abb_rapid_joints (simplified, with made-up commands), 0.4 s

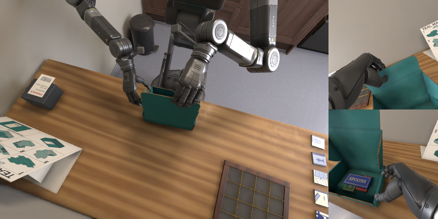R joints 47 48 -75 110 34 -39 85, 447 -74 915, -4 59 -81, 100 2 -3, 63, tips 15 8 125, 21 86 126, 4 86 125, -12 87 122, -27 89 109. L joints 43 25 -44 120 6 -83 60, 522 78 1104, 45 -20 -87, -89 -8 -44, 12, tips 15 -35 124, 21 -61 125, 4 -62 125, -12 -61 121, -27 -63 109. Torso joints 391. Base. Camera 781 114 1590, -39 -12 -91, -31 95 1
T_ROB_R: MoveAbsJ [47.3,47.7,-75.0,109.6,33.6,-38.9,85.0], v10, fine, tool0;
T_ROB_R: g_MoveTo 63.4;
T_ROB_R: Set_thumb [15.1,7.6,124.7];
T_ROB_R: Set_index [21.2,85.9,125.6];
T_ROB_R: Set_middle [4.2,86.1,125.3];
T_ROB_R: Set_ring [-12.4,86.8,121.6];
T_ROB_R: Set_little [-27.4,88.8,109.3];
T_ROB_L: MoveAbsJ [42.9,25.3,-43.7,120.4,6.3,-83.0,59.6], v10, fine, tool0;
T_ROB_L: g_MoveTo 11.7;
T_ROB_L: Set_thumb [15.2,-34.9,123.6];
T_ROB_L: Set_index [20.9,-60.8,125.0];
T_ROB_L: Set_middle [4.1,-62.5,124.9];
T_ROB_L: Set_ring [-12.4,-60.9,121.3];
T_ROB_L: Set_little [-27.2,-62.5,109.1];
Set_torso [390.7];
Set_base [0.0,0.0,0.0];

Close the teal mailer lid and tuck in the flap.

T_ROB_R: MoveAbsJ [46.4,46.6,-75.7,108.2,31.7,-38.0,85.8], v30, fine, tool0;
T_ROB_R: g_MoveTo 63.5;
T_ROB_R: Set_thumb [15.1,8.0,124.6];
T_ROB_R: Set_index [21.2,86.1,125.6];
T_ROB_R: Set_middle [4.2,86.3,125.4];
T_ROB_R: Set_ring [-12.4,87.0,121.7];
T_ROB_R: Set_little [-27.3,88.8,109.4];
T_ROB_L: MoveAbsJ [42.8,25.4,-43.6,120.3,6.3,-82.7,59.6], v10, fine, tool0;
T_ROB_L: g_MoveTo 4.1;
T_ROB_L: Set_thumb [15.1,-37.3,123.7];
T_ROB_L: Set_index [21.0,-56.1,125.1];
T_ROB_L: Set_middle [4.1,-58.2,124.9];
T_ROB_L: Set_ring [-12.4,-55.6,121.3];
T_ROB_L: Set_little [-27.3,-56.2,109.1];
